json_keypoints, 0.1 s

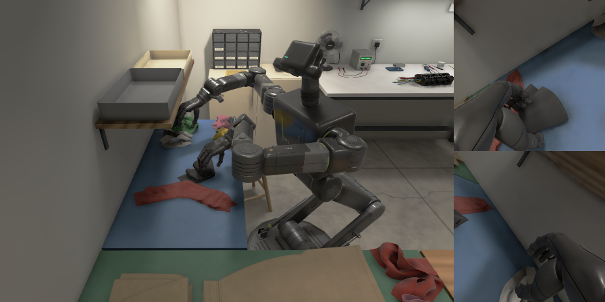R 429 -394 917, 34 7 -94, 92 19 34, 54, tips 15 12 125, 21 81 125, 4 81 125, -12 82 122, -28 83 109. L 398 -152 844, 19 -2 -98, -98 9 -20, 56, tips 15 -11 124, 21 -82 125, 4 -82 125, -13 -83 122, -28 -85 109. Base. Camera 702 760 1538, -32 -77 -55, -92 39 0
{"right": {"points": [388.9, -401.4, 1029.6, 395.2, -400.7, 904.1, 463.6, -386.4, 929.7], "thumb": [14.7, 11.9, 124.6], "index": [21.0, 81.3, 125.5], "middle": [3.9, 81.3, 125.3], "ring": [-12.5, 81.5, 121.6], "little": [-27.6, 83.5, 109.1]}, "left": {"points": [374.9, -149.6, 961.9, 361.1, -149.1, 836.8, 435.3, -155.8, 851.7], "thumb": [15.3, -11.3, 124.4], "index": [21.4, -82.4, 125.2], "middle": [3.9, -82.2, 125.4], "ring": [-12.9, -83.0, 122.0], "little": [-27.6, -84.9, 109.3]}, "base": [0.0, 0.0, 0.000]}

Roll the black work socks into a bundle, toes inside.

{"right": {"points": [389.1, -401.6, 1029.2, 395.5, -400.9, 903.8, 463.8, -386.6, 929.4], "thumb": [14.7, 11.4, 124.5], "index": [20.9, 81.0, 125.5], "middle": [3.9, 80.9, 125.2], "little": [-27.5, 83.6, 109.0]}, "left": {"points": [374.3, -150.3, 950.4, 361.1, -149.0, 825.1, 435.5, -155.8, 840.4], "thumb": [15.4, -11.5, 124.4], "index": [21.4, -82.1, 125.2], "middle": [4.0, -81.9, 125.5], "ring": [-12.8, -82.7, 122.0], "little": [-27.4, -84.1, 109.3]}, "base": [0.1, 0.0, 0.000]}
